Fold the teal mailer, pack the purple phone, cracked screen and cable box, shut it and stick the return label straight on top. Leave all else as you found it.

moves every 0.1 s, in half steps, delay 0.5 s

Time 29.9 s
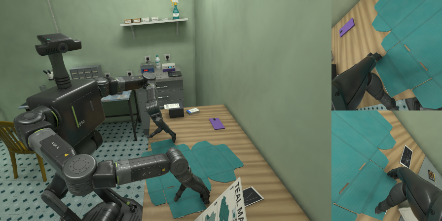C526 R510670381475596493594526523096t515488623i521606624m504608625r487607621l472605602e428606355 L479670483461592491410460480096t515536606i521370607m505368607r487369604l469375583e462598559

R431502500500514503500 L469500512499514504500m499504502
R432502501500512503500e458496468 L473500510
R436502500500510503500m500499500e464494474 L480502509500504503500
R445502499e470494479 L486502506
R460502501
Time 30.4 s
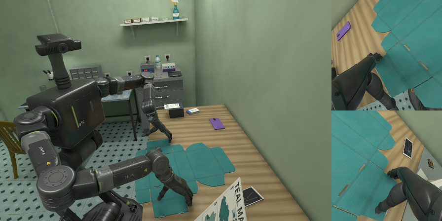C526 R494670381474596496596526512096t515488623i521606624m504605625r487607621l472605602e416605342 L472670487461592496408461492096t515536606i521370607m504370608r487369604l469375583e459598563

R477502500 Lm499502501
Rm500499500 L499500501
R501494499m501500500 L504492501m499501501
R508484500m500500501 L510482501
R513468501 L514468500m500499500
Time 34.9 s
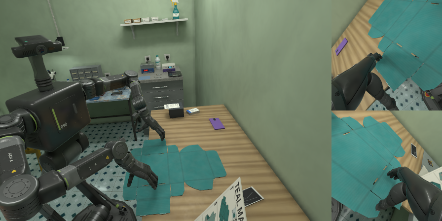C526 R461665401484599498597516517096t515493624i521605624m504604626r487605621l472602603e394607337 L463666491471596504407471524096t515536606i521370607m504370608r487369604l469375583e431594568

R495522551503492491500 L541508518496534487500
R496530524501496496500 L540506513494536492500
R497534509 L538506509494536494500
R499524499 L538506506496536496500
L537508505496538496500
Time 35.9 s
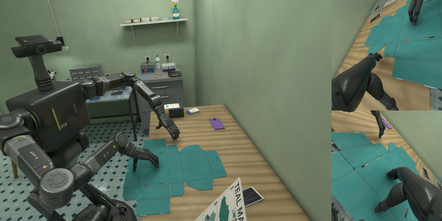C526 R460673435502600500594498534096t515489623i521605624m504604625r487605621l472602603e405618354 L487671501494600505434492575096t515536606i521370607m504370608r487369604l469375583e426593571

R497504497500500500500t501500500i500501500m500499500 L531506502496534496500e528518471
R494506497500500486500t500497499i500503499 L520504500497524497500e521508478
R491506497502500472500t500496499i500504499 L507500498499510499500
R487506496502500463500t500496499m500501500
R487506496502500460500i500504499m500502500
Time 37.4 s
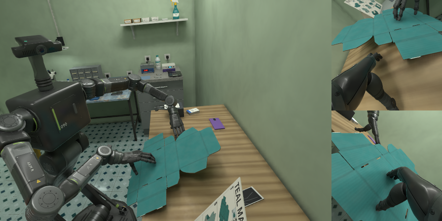C526 R459674435548587503582454534095t515494625i521603625m504604625r487605621l472602603e391634350 L501675502500600500478500598096t515536606i521370607m504370608r487369604l469375583e436599562

L510502446
hold
hold
L497498500
hold
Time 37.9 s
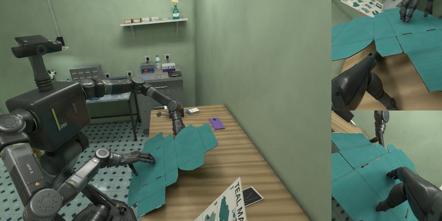C526 R459674435553585503580450534096t515493624i521602625m504605625r487605621l472602603e389635350 L506676483500600500478500598096t515536606i521370607m504370608r487369604l469375583e445602550

R501502496499500507500
R504500496499500521500
R506498497498502531500e538462501
R508500497499502535500
R508500497498500537500
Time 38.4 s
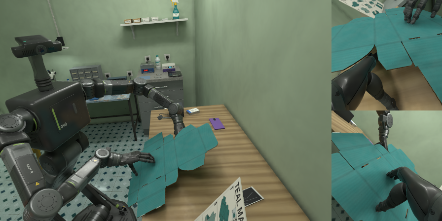C526 R459674435553585503580450534096t514492624i521602625m504604625r487605621l472602603e389635350 L507677476500600500478500598096t515536606i521370607m504370608r487369604l469375583e448602546

R507502496498500540500
R504506496496500541500m500500501
R503510497496500541500t501498500i500502499
R503512497494500541500
R500512497495500543500
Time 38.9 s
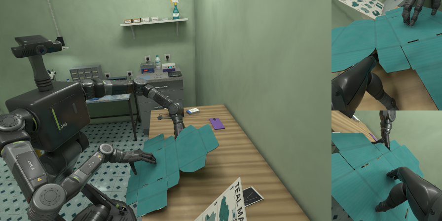C526 R459674435538593502587464534096t514491624i521602625m504605625r487605621l472602603e395629350 L507677476500600500478500598096t515536606i521370607m504370608r487369604l469375583e448602546

R497512497496500535500i500504499m502497502e529470519 L498480493500508500500
R493514499498500523500 L498456487500518500500
R490514499i501505499 L488442483499528499500
Rm503495503 L473448485500534500500
Ri500501500m504494503 L460466492500536500500i501498499
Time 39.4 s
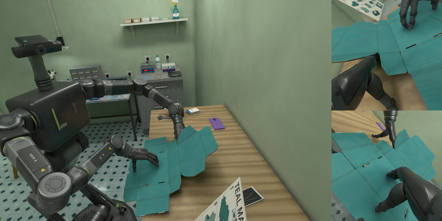C526 R460673435509600500594492534096t515489623i521601626m503607624r487605621l472602603e403620353 L507677477500600500478500598096t515536606i521371607m504370608r487369604l469375583e448602546

Ri500499500m504493503 L456478494500538500500
Rm504492503 L456490496500536500500
Rm504491503 L458496498500532500500
Ri500503499m504490503 L452500498500522500500i502500500e495496511
L443500498e488490524
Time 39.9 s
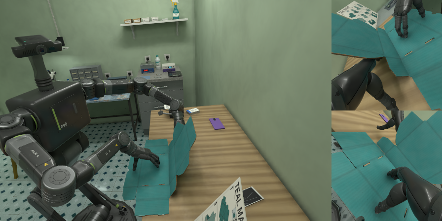C526 R461673435497600499594503534096t516489623i521605624m502609624r487605621l472602603e407616354 L505670475500600500494500600096t515536606i520371607m504370608r487369604l469375583e449600545

Rm503491502 L446500498
L466498498i505499500
L503498500i506498500
Rm501494502 L543500508501498501500i507499500
L560502519501492501500i506499500
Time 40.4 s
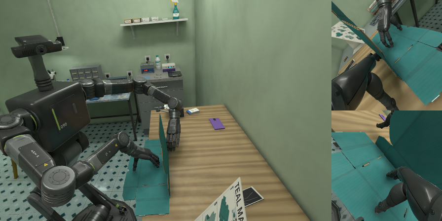C526 R461673435498600499594503534096t516489623i521601626m504607625r487605621l472602603e407616354 L495667474500600499521501598096t515536606i518370606m504370608r487369604l469375583e448600547

L551506530501484499500i503501500
L533506543501476499500
Rm500495502 L519504555501470499500i500501500
L508500561500468500500t500495505i497507506m500505505r500506505l502505506
L500496566500470500500t500489509i497512510m500511509r500511509l503510511e465484550
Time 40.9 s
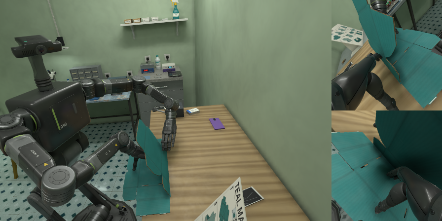C526 R460673435497600499594503534096t516489623i521603625m505604625r487605621l472602603e407616355 L492667475500600499521501598096t515536606i522369607m504370608r487369604l469375583e447599548

L491488572500474500500t500488509i498512510m500512510r500512510l502511511
L484476579501480499500t500490507i499513509m500513509r500512509l501511510
Rm501495502 L483474564501486499500i499514508m500513508r500512508l500511509
L489484534500494500500t500496502i500507504m500511506r500511506l500506505
L496496507t500497502i500506504m500505503r500506503l500504503
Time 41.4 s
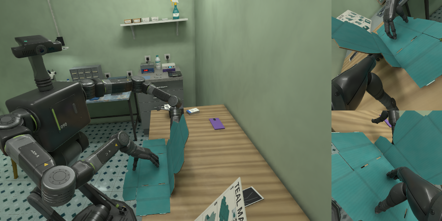C526 R460673435497600499594503534096t516489623i521603625m504604625r487605621l472602603e407616355 L501668486500600500500500600096t515535607i524371608m504371609r487370605l470376584e444600553

Rm501495502 Lt500495503m500503502r500503502l500503502
Lt500492504
Lt500492502i500507502m500504501l500501501
Lt500499500i500499500m500501500r500501500
R491504494 L477496500t500499501
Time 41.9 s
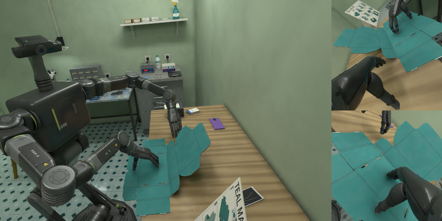C526 R460673436497600499594503534096t516489623i521603625m504605625r487605621l472602603e407616354 L498664502500600500485500599096t515521618i521391623m504391624r487390620l472393601e434596564

R490482496 L436494502500504500500
R470474493500500503500t500499500i500503499m500496502r500502500l500502499 L404494502500506500500i500497499m500499500
R439478491504498490500m500501500 L392492499499508499500
R406498487508498480500m499505498 L402492486500508497500
R391510486511496474500e430540449 L423496464500506497500
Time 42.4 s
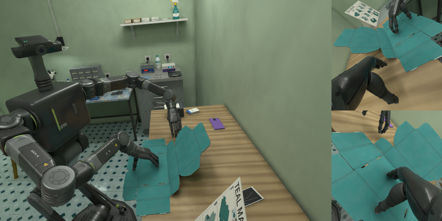C526 R460673435497600499594503534096t516489623i521603625m504605625r487605621l472602603e407616354 L498665502500600500485500599096t515512622i521400626m504395626r488393622l472396602e435596564

R387516485511496472500e419548452 L452502437501504496500
R388516486511496472500e410552458 L480506414501502493500
R388520486511496472500e398558462 L497508397501502490500e556510459
R392522488511496472500e391552466 L502510391500502489500e564510451
R408540489510496476500e395546476 L502510388500504489500
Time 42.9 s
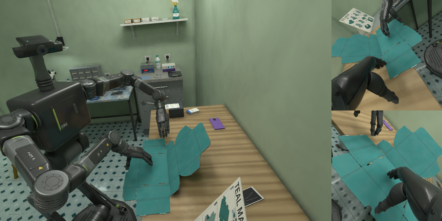C526 R450670434502600501594497535096t516488623i521605624m505604627r487607621l472604602e401618348 L478664502501600500490500599096t515512623i521395624m504394626r488393622l472396603e422593574

R439564494507498484500e419538491 L501510390500504489500
R472586495e449532504 L502510391500502489500
R493594499501500496500e471530513 L504510392500502489500
R513582501 L503516414500502492500
R534558505 L502526449
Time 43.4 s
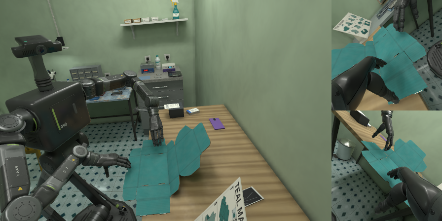C526 R423674431527596511588471536096t516488623i521606624m504606625r487607621l472604602e377631338 L472666481508600501492500600096t515512623i521394624m504394626r488393622l472396603e431594568

R550534506 L501536482
R557522510 L499540496499500499500
R547512509 L499532499
R527504504 L497524503
hold
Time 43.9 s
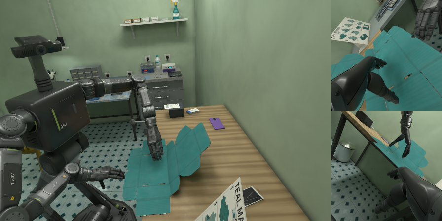C526 R416693431535593514585462536096t516488623i521606624m504606625r487607621l472604602e365639339 L473669454516599501495500600096t515512623i521394624m504394626r488393622l472396603e446599550

R503500497
Lm500497501
Lt502498501
hold
R504502499 Li501499500m501496500
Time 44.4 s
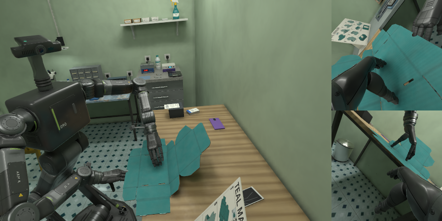C526 R427699433535593514585462536096t516488623i521606624m504606625r487607621l472604602e371641343 L473674451519598498495503600096t514513623i521394624m504395625r488393622l472396603e447603547

R506502497 Lt502497501
Lt503497501m501495500
hold
hold
R492478500499498504500e511486491
R482456502497496509500e517476486 Lm501495501
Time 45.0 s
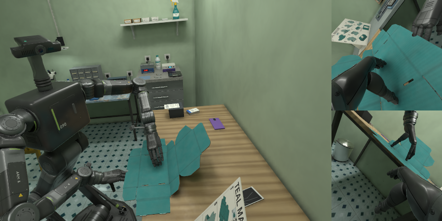C526 R427699433535593514585462536096t516488623i521606624m504606625r487607621l472604602e371641343 L473674451519598498495503600096t514513623i521394624m504395625r488393622l472396603e447603548

R479444502497494509500e520472486 Lt503496502
R483444503496496510500e521472487 Lm501494501
R492440506496494510500m500501500e530470492 Lm501494500
R499436507496494510500e538468495 Lt503496501
R509434508496494510500m500504499e547464501 Lm501493499
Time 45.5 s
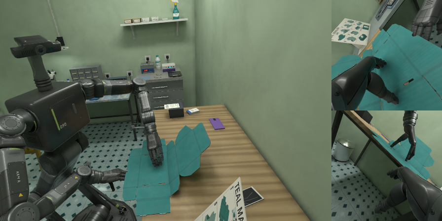C526 R426697433533593514586464537096t516488623i521606624m504606625r487607621l472604602e371640342 L473674451519598499495502600096t514513623i521394624m504395625r488393622l472396603e447603547

R517436508493496513500m500505498e555460506
R527436509492498514500m500507498e562456513 Lt504496501i500501500
R531438511490498516500m500507498e568452519 Lm501496500
R538442512490498519500m500506498e571446521 Lt504495502m501497500
R544446509489498520500m500505499e568440522 Li499501500
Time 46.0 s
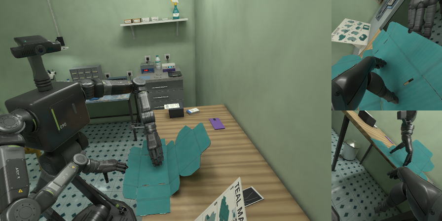C526 R422683434524596512587473542096t516488623i521606624m504602627r487607621l472604602e377633339 L473674452519598499495503600096t514513623i521394624m504394626r488393622l472396603e447603548

R551452508490498519500m500503499r501503499e560442524 Lt504494502
R558462506490500516500r501504499e551448525 Lt503495502i500499500m501500501
R561476503495500511500r500504499e536462521 Lt501490503i500503501m500504501
R562490502r500504499e523478514 Lt501484504i500506502m500507501
R559504502m499502500r499504499e514492511 Lt501482504i500508502
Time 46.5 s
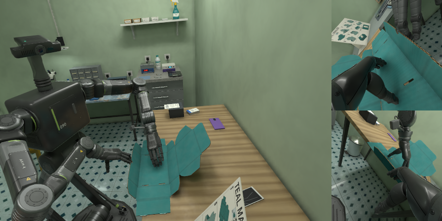C526 R427669436510599505589489545096t516488623i521606624m504607625r487605622l472604602e392622342 L473674451519598499495502600096t515513622i521394624m504391625r488393622l472396603e447603547

R552510501m499501500 Lt501486504i500505502
R535506501m499500501r498507498 Lt501489503i501504501m501505501
Rm500499500r498508497 Lt502491503
Rm500499500r497509497 Lt501493502i501503501m501504501
Rm500499500 Lt501494502i501501500m501503501
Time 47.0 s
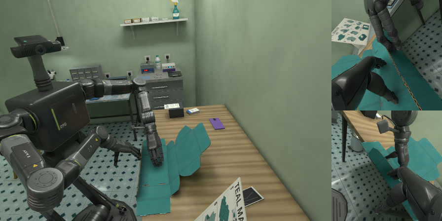C526 R439663437499600500589501546096t515488623i521606624m504609624r489604623l472604602e403611347 L473674451519598499495502600096t514512623i520395624m503392625r488393622l472396603e447603547

R507502498m500499500r498508498 Lt501495502i501500500
Rr498507498 Lt501496502i501499500m501502501
Rr498507498 Lt502497501
hold
Re496510501
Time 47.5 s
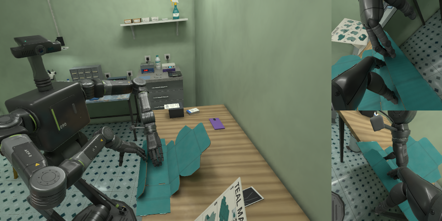C526 R444664437500600500589500546096t515488623i521606624m504607625r488606622l472604602e404611348 L473674451519598499495502600096t514513623i520397625m503393625r488393622l472396603e447603547

Re489528503 Li501500500
Rr499505498e485542504 Lt501498501m501502501
hold
Li500499500
Rr500504499e497508503
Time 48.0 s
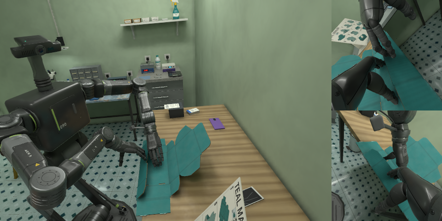C526 R444664437500600500589500546096t515488623i521606624m504607625r487608621l472604602e404611348 L473674451519598499495502600096t514513622i520395625m503393625r488393622l472396603e447603547

Rr500503499
Lt501496501i501500500
Rr500502499 Lt501491503i501503501m501503501
R504500496 Lt501488503i500504501m501504501
R495490476500496500500 Lt502485504i500506502m501505501
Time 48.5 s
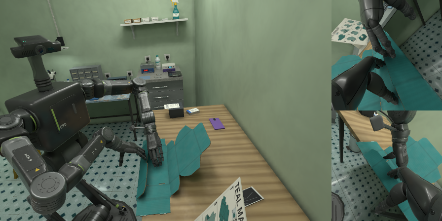C526 R444664437500600500589500546096t515488623i521606624m504607625r487609621l472604602e402617349 L473674451519598499495502600096t514514622i520395625m503393625r488393622l472396603e447603547

R484478448500488500500r499502500
R476470427500484500500
R473468421501484501500 Lt501488503i500505501
R476468418500482503500r498497501 Lt501491503i501503501m501504501
R480468411499478501500r499495501 Lt501493502i501501500
R484468401499476501500m497494502r500497501 Lt501496501m501502501
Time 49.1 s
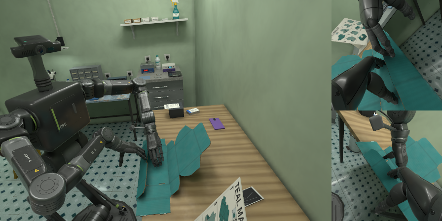C526 R444663436500600500589500547096t516488623i521606624m504607625r488608621l472604602e401617348 L473674451518598499495502600096t513513623i520395624m503392625r488393622l472396603e447603547

R483468403501474501500m499498501e411440442 Lt501497501i501499500
R483478403500472500500e412450453 Lt501497501
R486492403500472500500 Lt501497501m500500501
R483508403499472501500 Lt501498501i501498500
R484518404499474501500
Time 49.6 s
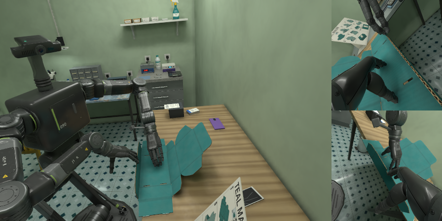C526 R437656417500600500580500561096t516488623i521606624m505608625r487608621l472604602e385607331 L473674451518598499494502600096t514511623i520397625m504393625r488393622l472396603e447603547

R486534417500478500500
R491550438500484500500
R495568465499490501500
R501578487 Lt501499500
R523556500500494500500
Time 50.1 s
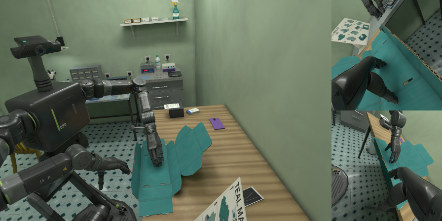C526 R432652393501600500563500578096t516488623i521606624m504606626r487607622l472604602e363597319 L473674451519598499495502600096t514512623i520396625m503394625r488393622l472396603e447603547

R547524506500492500500
R562496502500486500500e561506515
R566486495500478500500
R568482496500474500500
R568482507500474500500
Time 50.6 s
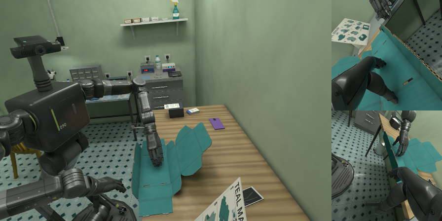C526 R430665379500600500553500585096t516488623i521606624m504606626r487607622l472604602e355600318 L473674451519598499495502600096t514512623i520395624m503394625r488393622l472396603e447603547

R565482522500474500500
R560484533499472499500l499501499
R554486542499476499500
R552490547500480500500
R542496552500482500500m500502499e561500540
